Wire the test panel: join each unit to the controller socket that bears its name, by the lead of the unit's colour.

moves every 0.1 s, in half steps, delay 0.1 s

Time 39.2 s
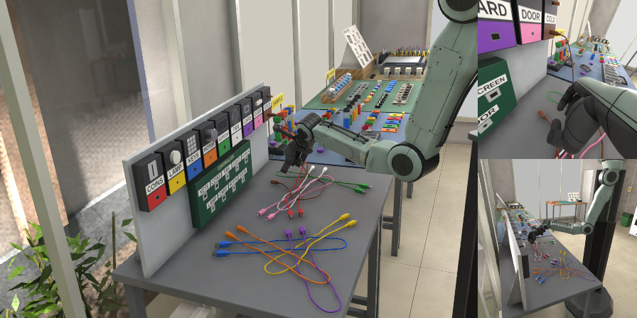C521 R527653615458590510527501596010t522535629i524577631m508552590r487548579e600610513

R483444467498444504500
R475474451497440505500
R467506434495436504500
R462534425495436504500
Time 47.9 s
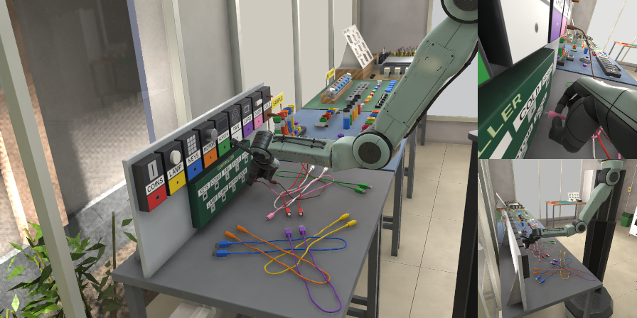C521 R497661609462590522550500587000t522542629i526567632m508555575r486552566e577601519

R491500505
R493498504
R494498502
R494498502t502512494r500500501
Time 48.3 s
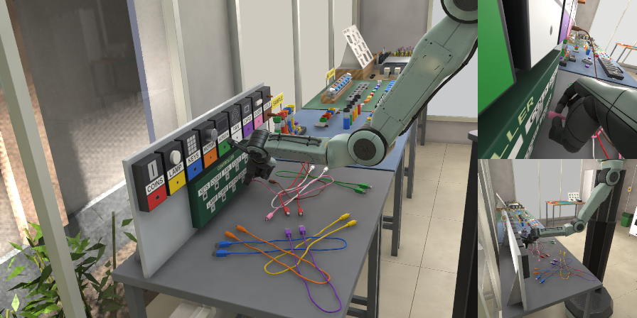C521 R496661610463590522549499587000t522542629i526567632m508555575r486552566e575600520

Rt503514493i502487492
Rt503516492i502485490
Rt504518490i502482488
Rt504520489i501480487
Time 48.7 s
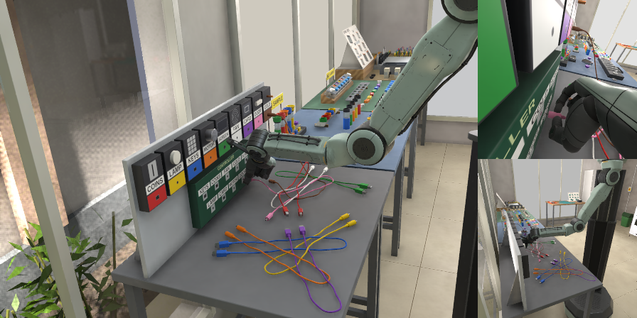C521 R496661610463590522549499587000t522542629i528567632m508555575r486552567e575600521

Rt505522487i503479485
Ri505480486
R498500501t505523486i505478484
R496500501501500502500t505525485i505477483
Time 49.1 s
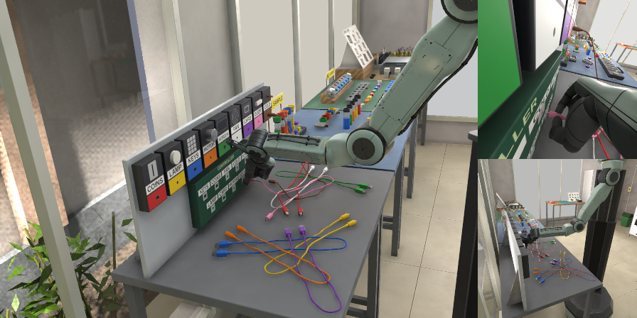C521 R495661610463590522549499587000t522542629i524567631m508555575r486552567e575600520

R494500502503502503500
R487500503501502504500
R483498504501502504500
R481498505503500503500
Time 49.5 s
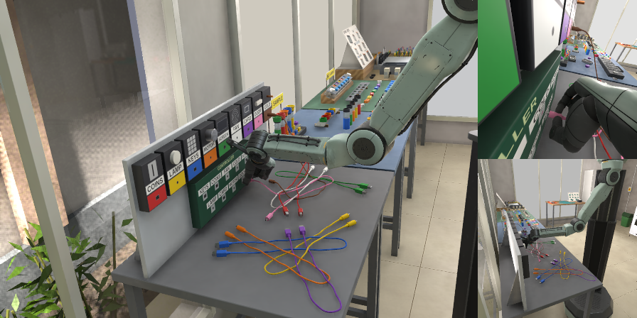C521 R495661610462589523550499587000t521542629i525567632m508555575r486552567e575600520

R478498505503500503500
R480496504
R478498505
hold
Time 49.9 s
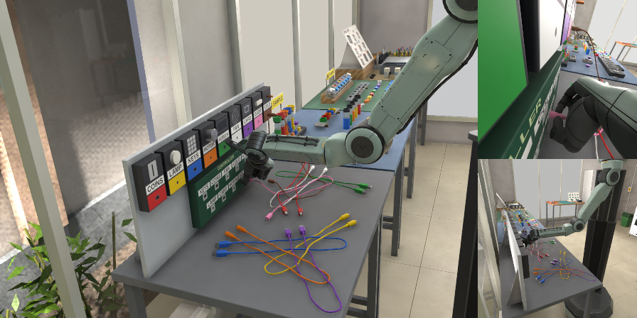C521 R493661610460589524551499586000t520543628i525568632m508555575r486552567e573599521

R480498504
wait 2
R481498502t505522487i505477484
R486496501t505518490i504480487
R493498501t504514493i503484491r500500499
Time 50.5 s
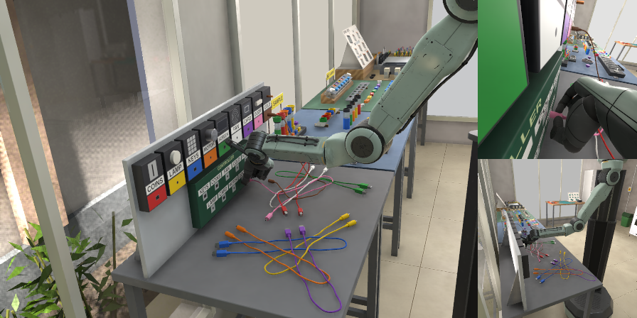C521 R493661610460588524551499586000t520543628i524568632m508555575r486552567e574599521

R498498501t504512494i503487492
R502498499t503510495i502489493
R502498499t502509496i500490494
R502498499t502508496r500500501
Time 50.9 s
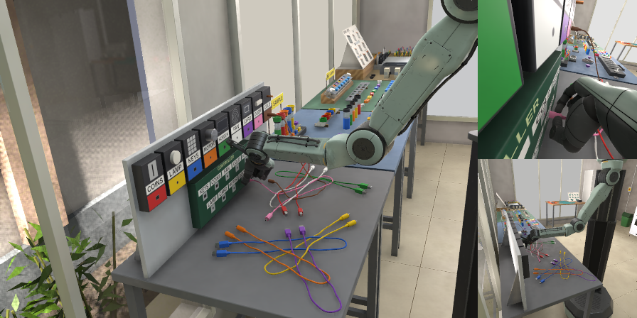C521 R494661610460588524550499586000t521542629i525568632m508555575r486552566e575600520

Ri501491495
Rt502507497i502493496
hold
Rt501505498i501494497
Rt500502499i500498499
Rt499500500i499500500
Rt500499500i500501500
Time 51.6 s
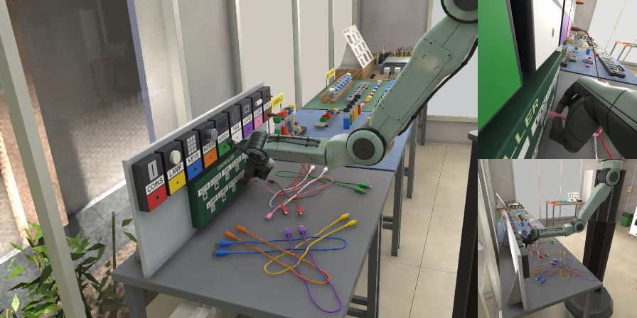C521 R494661610460588524550499586001t521541629i525568632m508555575r486552567e575600520

hold
R502500499t500499499i500501499
Rt500497499i499503499
Rt500493499i498509499m500499504r500498503
Rt501494500m500499507r500497507
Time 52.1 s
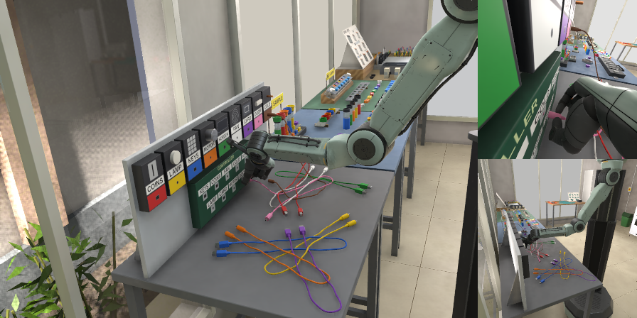C521 R494661610460588524550499586004t521539628i524570631m508555575r486552567e575600520

Rt501498501i500504500m500500507r500497508
Rm500500507r500499507
Rm500499506r500500505
Rt500501500m500499505
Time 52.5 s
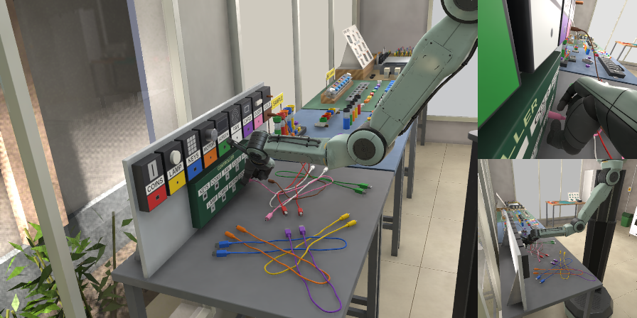C521 R494661610460588524550499586012t522535629i524577631m508554585r487548577e575600520

R506496498m500499503r500500502
R511492494
R520482489m500500501
R529474481500502500500
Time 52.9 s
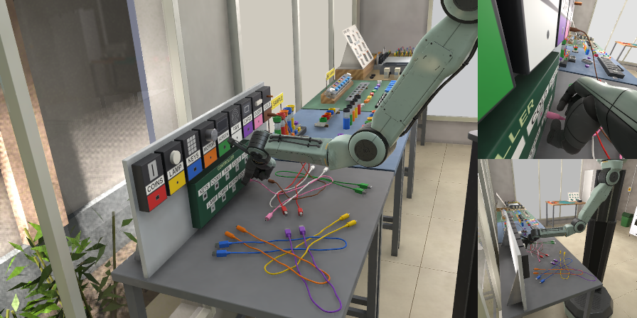C521 R495660610460588524550499586010t522535629i524577631m508552589r487549580e577601519

R536472465500506500500
R535472448501508502500
R533482426501514502500
R529496409500520500500
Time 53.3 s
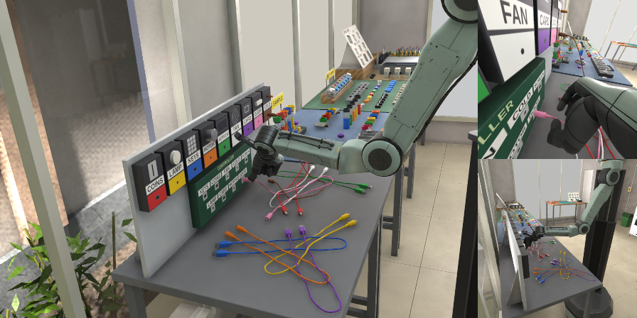C521 R502654602460588526553499585010t522536629i524577631m508552589r487549580e584606513

R518504399500522500500
R507510398501524502500
R491514398501524502500
R477516400500522500500
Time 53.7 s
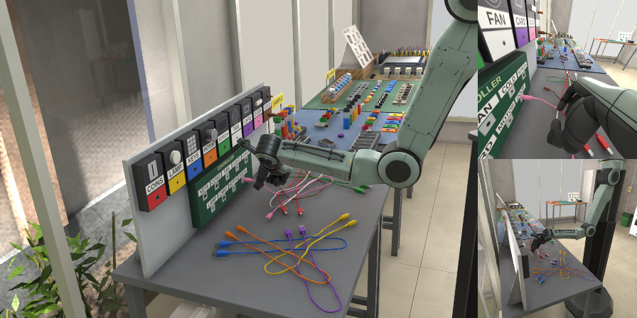C521 R507654579464587534568499573010t522536629i524577631m508552589r487549580e589609502

R463518401500522500500
R456520402500522500500
R454522403498522501500
R459524407498522501500
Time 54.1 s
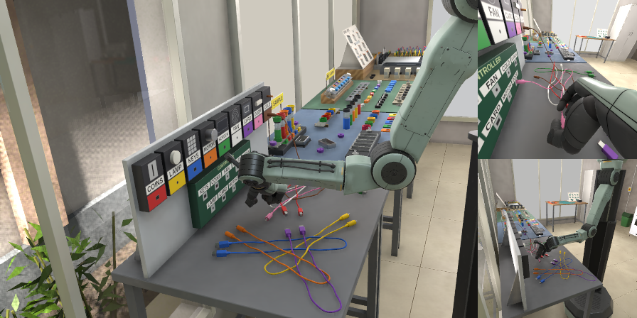C521 R499658557470586541580499560010t522536629i524577631m508552589r487549580e577605497

R470528419500520500500
R479530434499516498500
R490526459497508500500
R496518483498504501500
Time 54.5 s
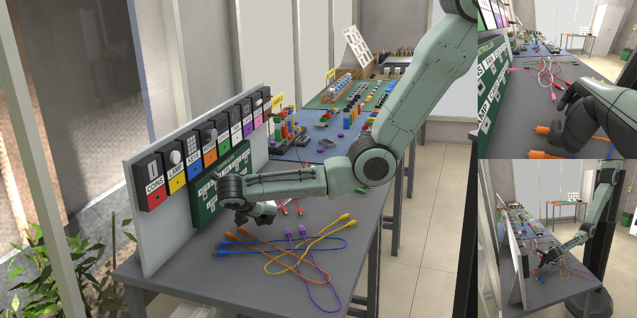C521 R494665541476586545587499549010t522536629i524577631m508552589r487549580e566600493

hold
R499502498
hold
hold
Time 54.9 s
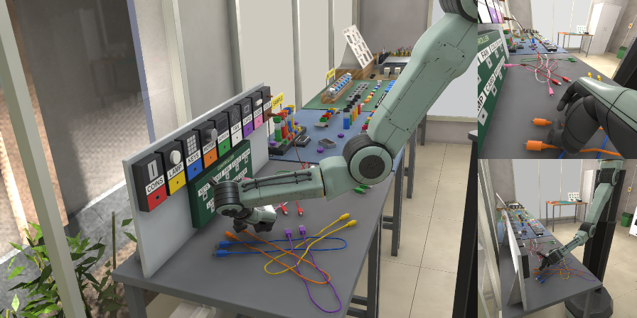C521 R494666540476586545588500548010t522536629i524577631m508552589r487549580e566600493

R495500507497494503500
R489500515495488507500
R484500521492484512500
R478502523489480515500
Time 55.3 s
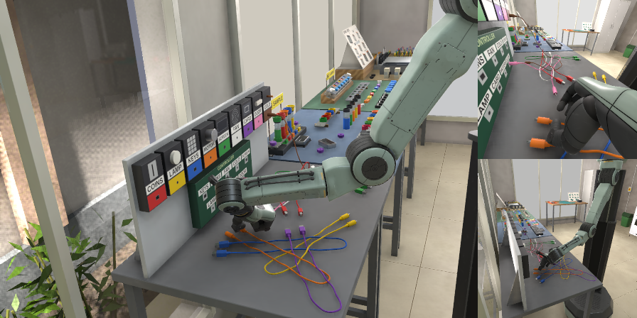C521 R491667542470586541585504553010t522536629i524577631m508552589r487549580e568601493

R479508522490480513500
R484512518493484511500
R492522509
R499528506
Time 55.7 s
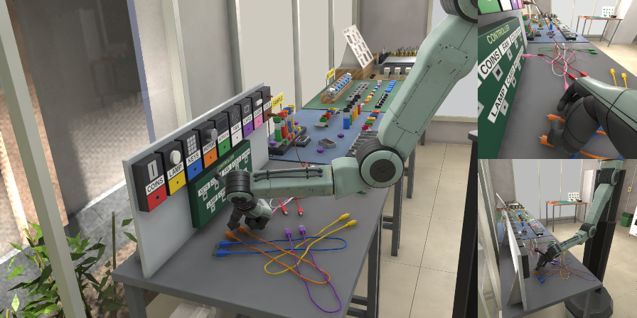C521 R487669546458586530576515563010t522536629i524577631m508552589r487549580e574604496

R507522505503504497500
R511512507505510493500
R513506510508514491500
R516504513508518488500
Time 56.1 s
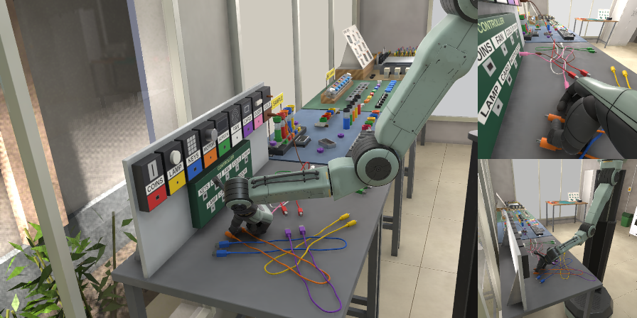C521 R489673547462586534580511559010t522536629i524577631m508552589r487549580e571603496

R515502511508518488500
R510502510507516489500
R507504505504510492500
R503504500502506496500
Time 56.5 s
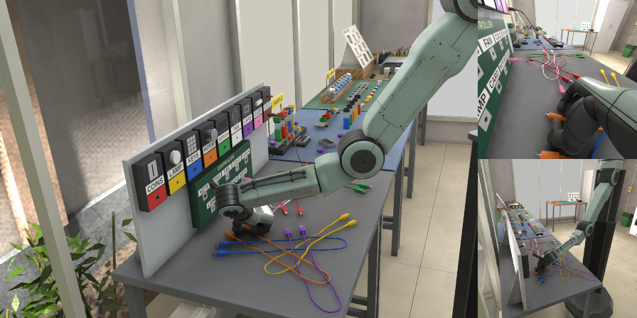C521 R492674550475586544587501549010t522536629i524577631m508552589r487549580e561597497

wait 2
Rt499500500
hold
R500502500t499501500i500498500
R499502498t499504500i500495500
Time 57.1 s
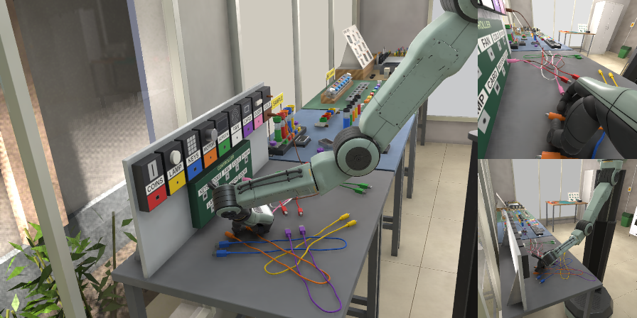C521 R492674550476586544588500548010t523536629i524577631m508552589r487549580e560596497

R496502498i500495500
Ri500495500
Rt500502500i501495500
Ri501495500
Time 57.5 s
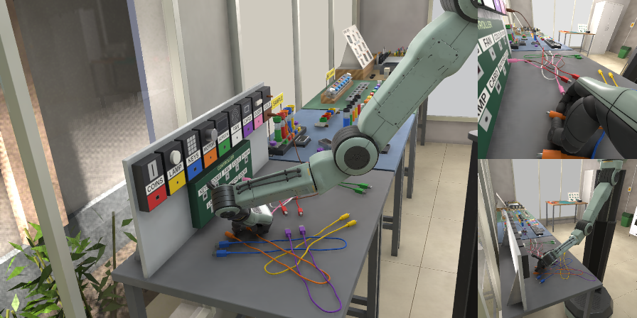C521 R491674550476586544588500548003t523539628i524570631m508552589r487549580e559595497

R500502500t499499500i500499500
Rt500507497i501492496m500500499r500500499
Rt501515493i503485491m500500496r500500496
Rt502518491i504483489
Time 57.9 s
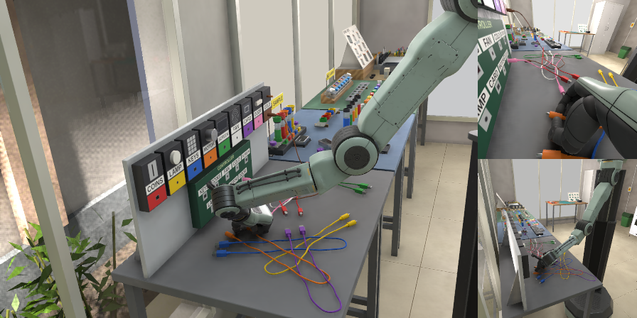C521 R491674550476586544588500548000t523541628i525567630m508553588r487549578e559595497

Rt502516493i503485492m500500496r500500496
Rt502518491i503484490m500500496r500500497
Rt501516493i503485492m500500496r500500497
R500502500t502518491i504483490m500500496r500501497
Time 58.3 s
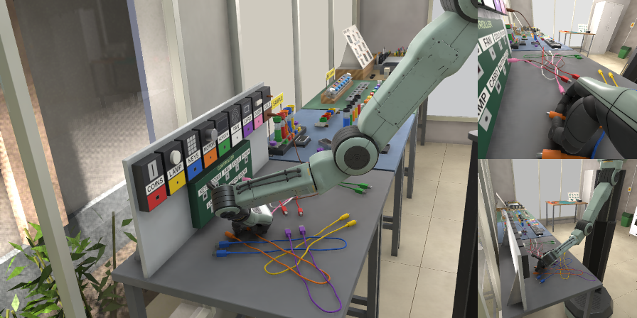C521 R491674550476586544588500548000t523541628i525567630m508553583r487549574e559595497

Rt502520489i503482488m500500496r500501497
Ri504481487m500500496r500501497
Rr500501497
R500496500m500501498
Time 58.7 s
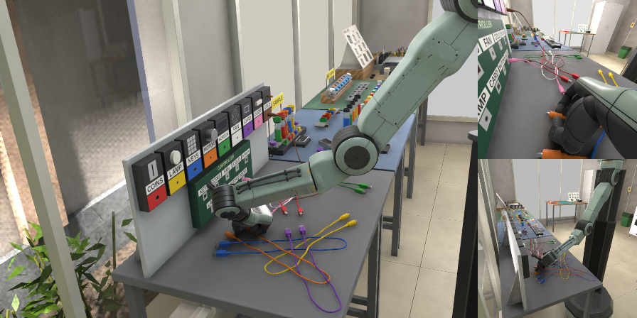C521 R491674550476586544588500548000t523541628i525567630m508553577r487550569e559595497

R500488500500498500500r500501498
R498480504500496500500t502519490i503482488m500501499r500501498
R496476508500490500500t501515492i502486491m500501498r500501498
R490482516500482500500t501510495i501489494m500501498r500501498
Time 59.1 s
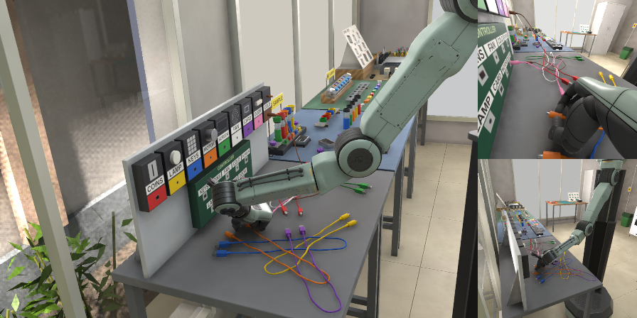C521 R491671550475587543586500550000t523541628i526567631m508554576r486551567e561597497

R485488523500474500500i499490494r500501500
R483492527500466500500t501509496i499491495
R482494528501464502500t502512495i502489494m500500501
R483496530501464502500t502514493i503487492
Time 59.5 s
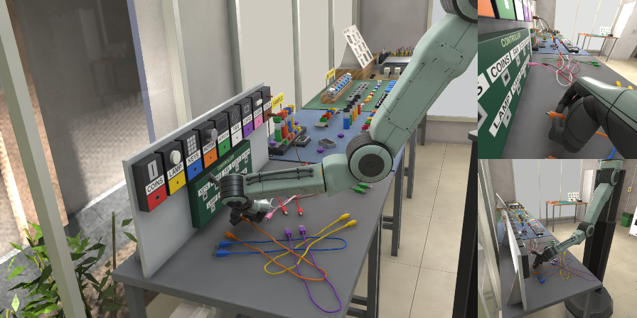C521 R487668555466587536573500568001t522541628i525567630m508555574r486552567e568601498

R489492530500466500500t502516492i503485491
R508478532500472500500t503518491i503483490
R531466534500480500500t503520489i502481488m500499500
R556460540499488498500t503518490i503483489
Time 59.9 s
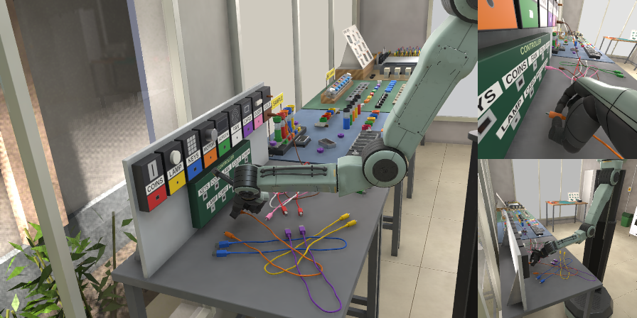C521 R488664563459587527555500584000t522541628i525567631m508554575r486552567e581607500

R568458548499494496500t502516492i503485491
R552464563499496496500t503518490i504484489
R524476576499496496500t503520489i504482488
R496498583499496496500t503521488i504481487
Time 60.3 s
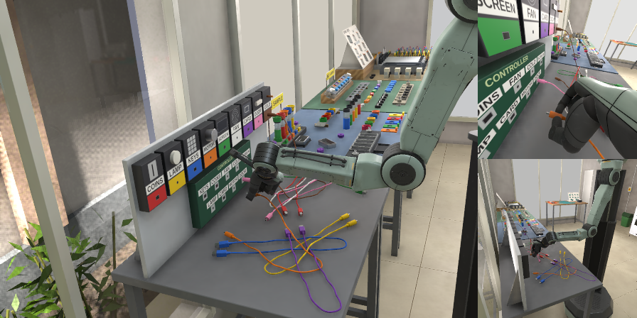C521 R499656576461589523550500586000t523541628i525567631m508554575r486552567e589609503

R480516579499498496500
R471524560
R472524538499500498500
R478516521
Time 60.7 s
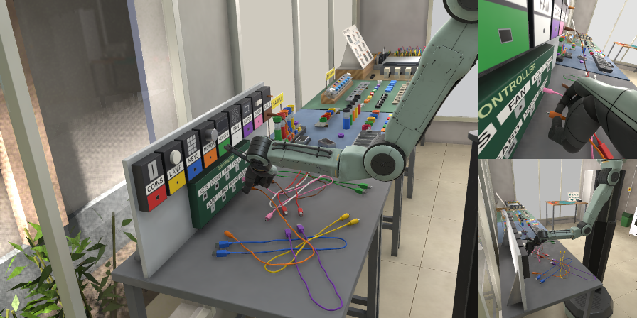C521 R494661590463590521549500587000t523541628i525567631m508554575r486552567e580605510

R484506508
R491502502t503519489i504482488
Rt502515492i502486491m500501499
Rt502510495i502490494r500500499
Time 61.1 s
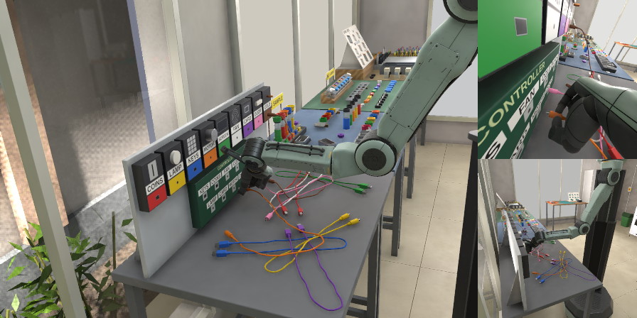C521 R491661591463590521549500587000t523541628i526567631m508554575r486552567e578603512

Rt501509496i500491495
Rr499500500
Rm500499501r500500501
hold
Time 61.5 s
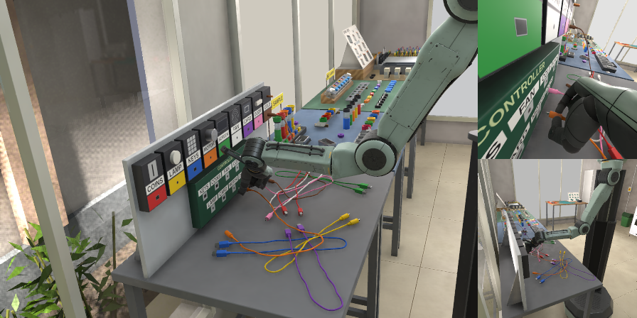C521 R491661591463590521549500587000t523541628i525567631m508555575r486552566e578603511

R497502500
R494504502501498502500
R491504505503496503500
R489504506
R485502507501498502500
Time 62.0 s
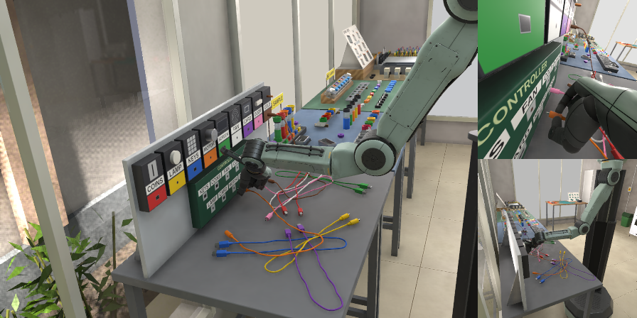C521 R490662592461590522548500588000t523541628i525567631m508554575r486552567e577603512

R487500506
R491500505
R493498504
R494498502500500503500t502511495i502489494
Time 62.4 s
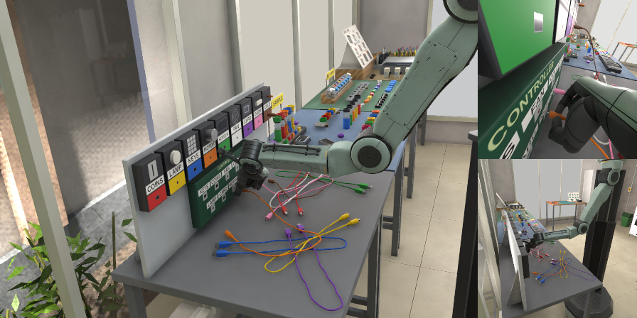C521 R488663593461589522547499588000t522541628i525567631m508554575r486552567e575602513

Rt503514493i503487492
Rt503516492i503485491
Rt504517491i503483489
Rt504520489i501481487
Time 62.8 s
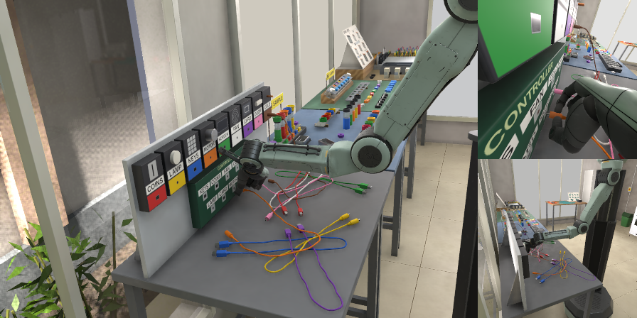C521 R488662593460589522548500588000t522541628i528567631m508554575r486552567e575602513

R496500501
hold
Rt504520489
hold
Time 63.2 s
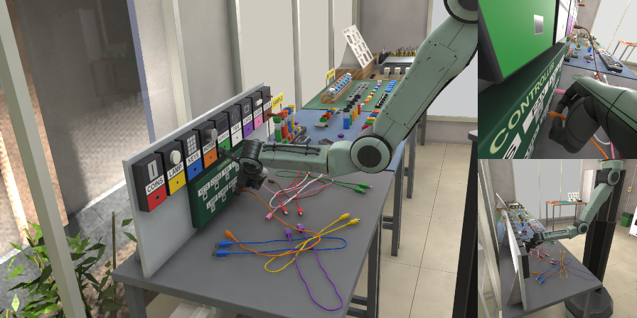C521 R487662593460589522547500588000t522541628i525567631m508554575r486552567e575602513

R498502501
R497502503
hold
hold
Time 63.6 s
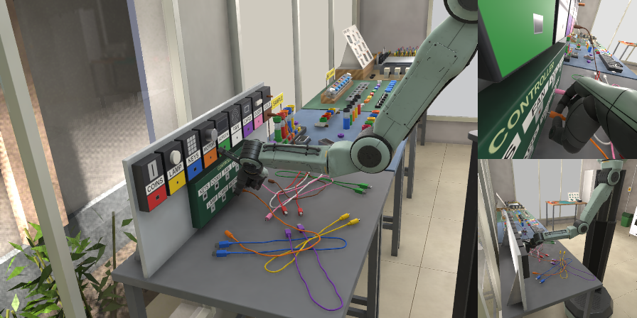C521 R487663593460589522547500588000t522541628i525567631m508554575r486552567e575602513

R502502499
R507502496
R513502494t504519490i504482488
R515500493t503515493i502486491m500501499r500500499
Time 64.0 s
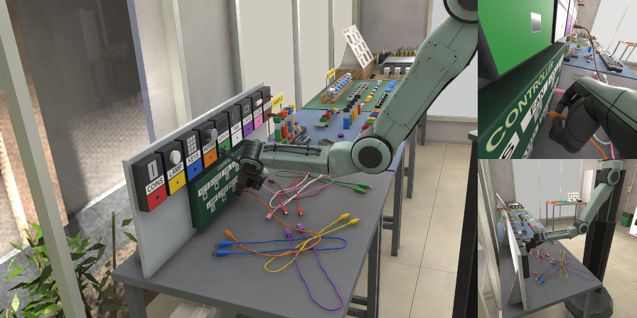C521 R488663593460589522547500588000t522541628i525567631m508554575r486552567e576602513

Rt503510496i502490494
Rt502509496
hold
Ri501491495m500499501r500500501
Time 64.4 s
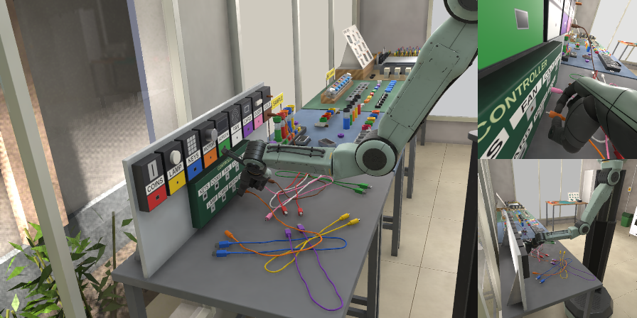C521 R490663592460589522547500588000t523541628i525567631m508555574r486552566e578603512

hold
R503498500
R501498502500498497500
R497498503499494496500
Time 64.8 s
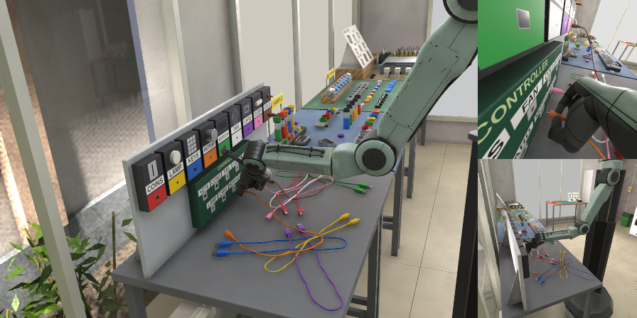C521 R490663592460589522547500588000t523541628i525567631m508554575r486552567e578603512

R494498505498492494500
R492498506496490493500
R492498506498490494500
R492498506497496497500
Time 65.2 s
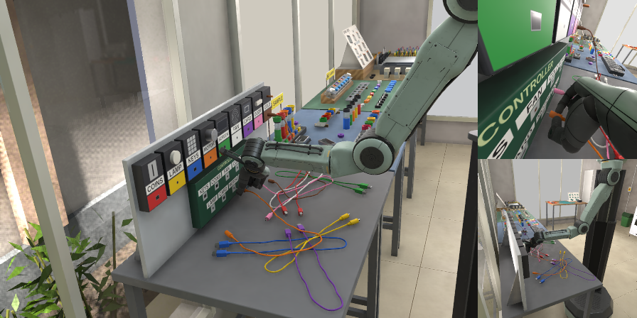C521 R489662593463591518542499591000t523541628i525567631m508554575r486552567e576603513

R491498505
R493498504i502490494r500499500
Rt503512494i503488492
Rt503514493i503486491
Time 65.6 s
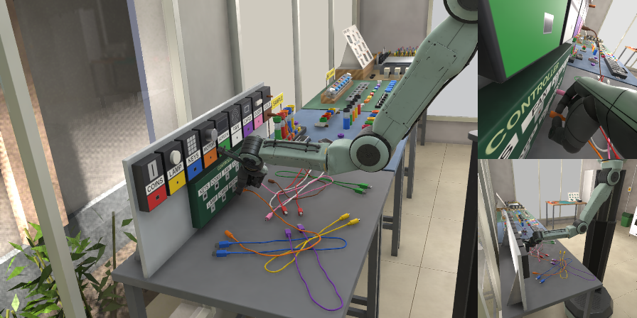C521 R488662594464592516541500591000t522541628i525567631m508554575r486552567e575602514

Rt503516492i501483489
Rt504519490i501482487
Rt505521489i504481487
Ri503480486
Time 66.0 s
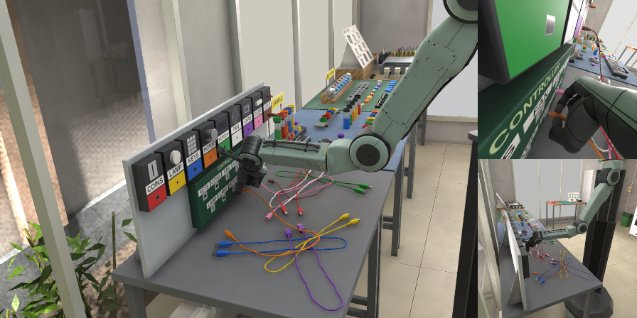C521 R487662594464592516540500591000t522541628i526567631m508554575r486552567e575601514

hold
Ri504481487
hold
R498500501
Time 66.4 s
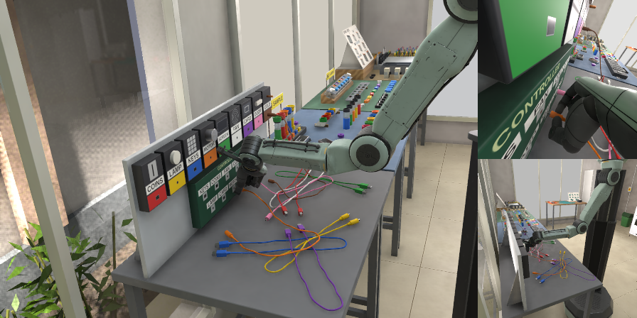C521 R487662593464592516540500592000t523541628i525567631m508554575r486552567e575601514

hold
R497498500
hold
R497498503
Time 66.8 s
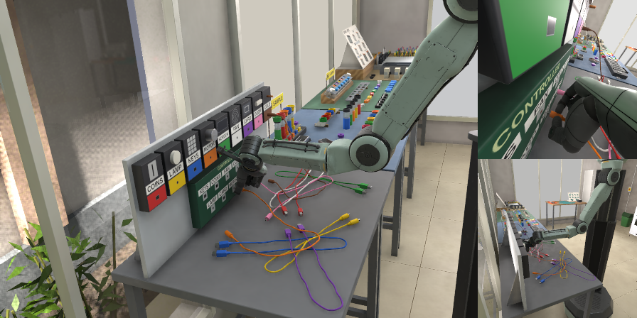C521 R487662593464592516540500591000t523542628i525567631m508554575r486552567e575601514

hold
hold
R498498501
hold
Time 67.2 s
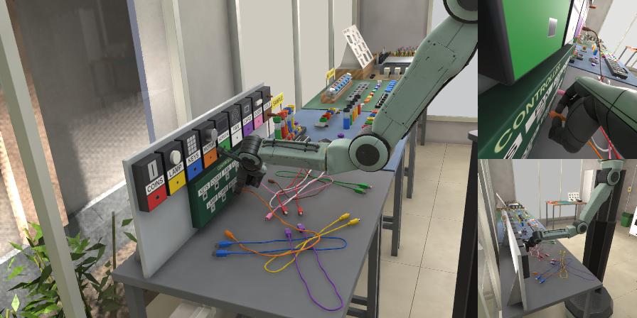C521 R487662593464592516540500591000t523541628i525567631m508554575r486552567e575601514

R498498501
R496498501501502502500t505523487i505478484
R496498501503504503500
R491498502502506506500
